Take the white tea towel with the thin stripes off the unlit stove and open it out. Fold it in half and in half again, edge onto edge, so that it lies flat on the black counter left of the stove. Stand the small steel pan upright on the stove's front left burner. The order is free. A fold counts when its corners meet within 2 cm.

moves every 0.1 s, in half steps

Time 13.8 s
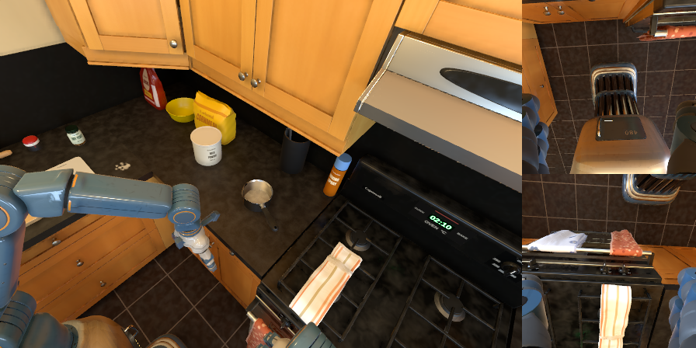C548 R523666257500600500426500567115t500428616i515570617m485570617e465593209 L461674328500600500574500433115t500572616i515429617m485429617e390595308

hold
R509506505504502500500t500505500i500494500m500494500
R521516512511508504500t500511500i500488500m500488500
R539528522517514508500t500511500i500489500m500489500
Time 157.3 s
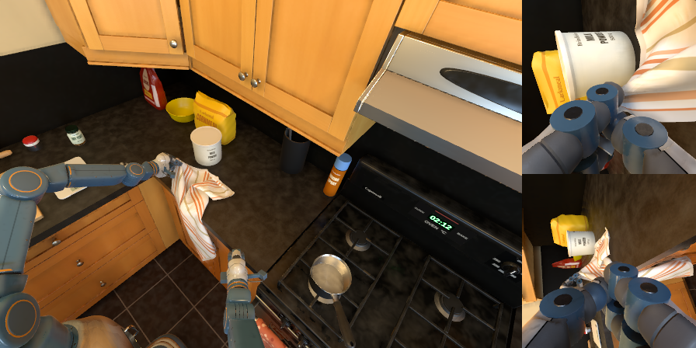C548 R490702335491537592504593463000t500493615i517505618m483504618e499625232 L415708446548542577478591465000t500499613i523503613m478498616e343648354

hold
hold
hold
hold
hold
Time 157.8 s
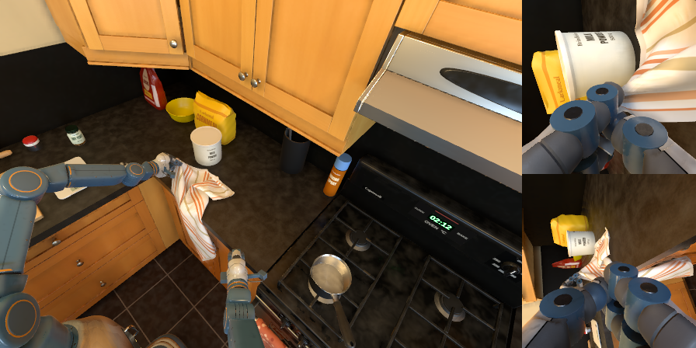C548 R490702335491537592504593463000t500493615i517505618m483504618e499625232 L415708446548542577478591465000t500499613i523503613m478498616e343648354

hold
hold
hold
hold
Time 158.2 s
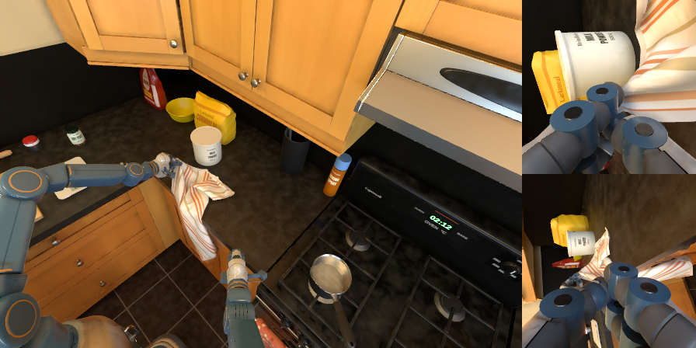C548 R490702335491537592504593463000t500493615i517505618m483504618e499625232 L415708446548542577478591465000t500499613i523503613m478498616e343648354

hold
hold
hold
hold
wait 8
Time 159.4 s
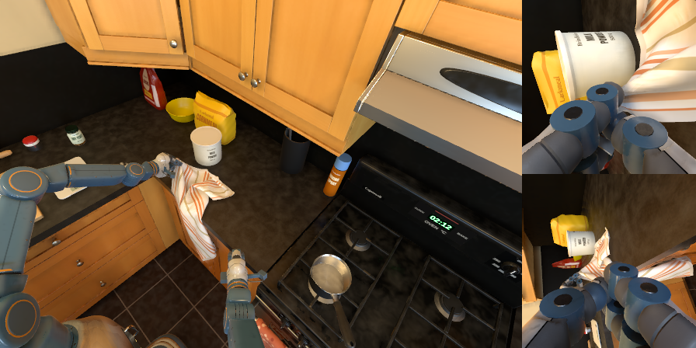C548 R490702335491537592504593463000t500493615i517505618m483504618e499625232 L415708446548542577478591465000t500499613i523503613m478498616e343648354

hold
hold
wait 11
Le513484499
Le524474500
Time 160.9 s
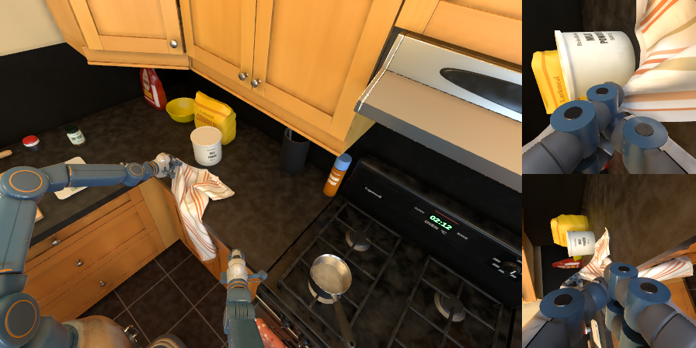C548 R490702335491537592504593463000t500493615i517505618m483504618e499625232 L415708446548542577478591465000t500499613i523503613m478498616e344647354

Le526474499
Le525476497
Le525478497
Le528478498
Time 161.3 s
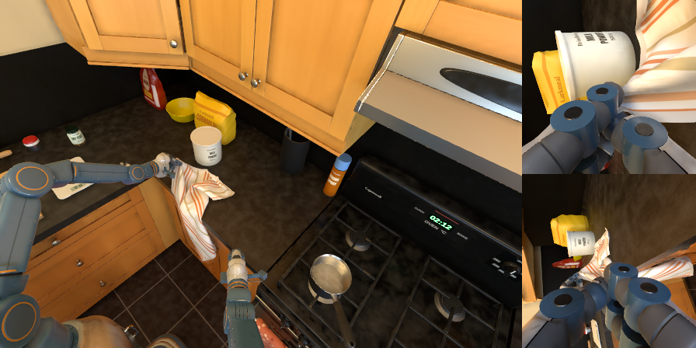C548 R490702335491537592504593463000t500493615i517505618m483504618e499625232 L415708446548542577478591465000t500499613i523503613m478498616e349641354

L499500498498500501500e530478497
Le530480497
Le534482498
L500498500e538480496
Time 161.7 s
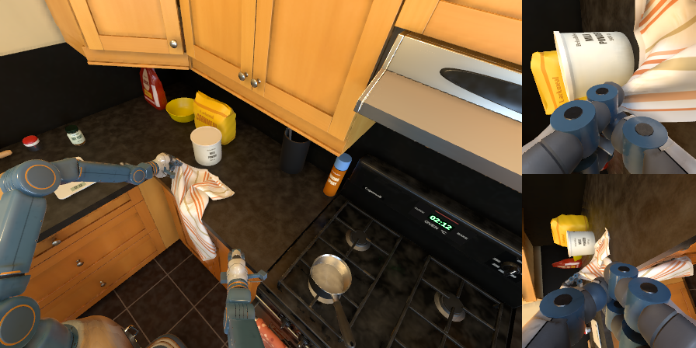C548 R490702335491537592504593463000t500493615i517505618m483504618e499625232 L415708446548542577477591464000t500499613i523503613m478498616e356637353

Le538482496
Le540484495
Le541486494
Le541488494
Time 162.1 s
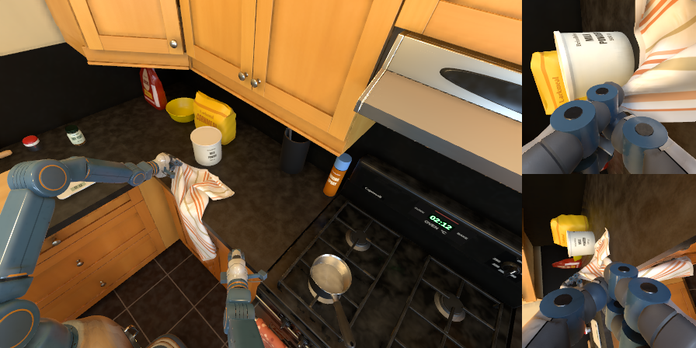C548 R490702335491537592504593463000t500493615i517505618m483504618e499625232 L415708446548542577477591464000t500499613i523503613m478498616e364633352

Le545488492
Le549492493
Le551494492
Le553498491
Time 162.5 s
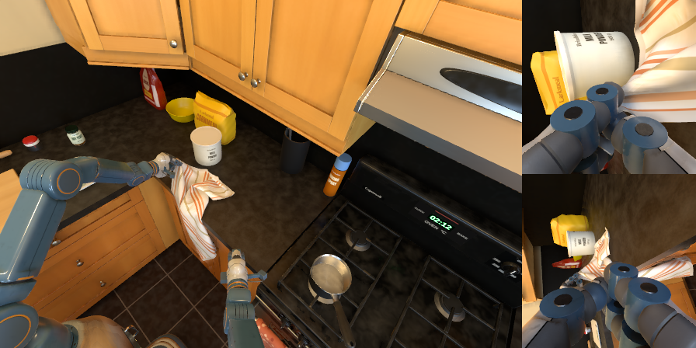C548 R490702335491537592504593463000t500493615i517505618m483504618e499625232 L415708446548542577477591464000t500499613i523503613m478498616e374631350

R497496497501498497500t500495502i499505503m502506503 L501486493503500503500e542488487
R492494497504498489500t500482503i499518504m502519505 L503466483510502507500e526470479
R486490493508496483500t500470501i499528501m502529501 L505442473515504513500
R481486493510494478500t500471499i499531498m501532498 L507426464516506517500
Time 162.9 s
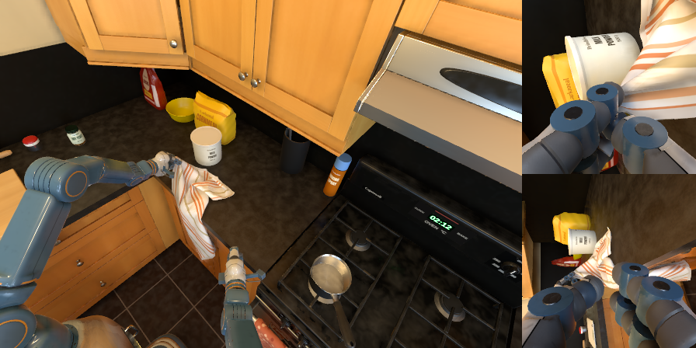C548 R489701335492535593511593466014t500479618i516516621m485515621e498624233 L416701442548540578472591470000t500499613i523503613m478498616e381625345

R479484492510492473500t500479498m500525497 L511416457519508518500
R479486492510492473500i500516497m500516497 L511414457520508519500
R479486492512494474500 L510414460520508519500
R478484495512494474500 L510414460522508519500
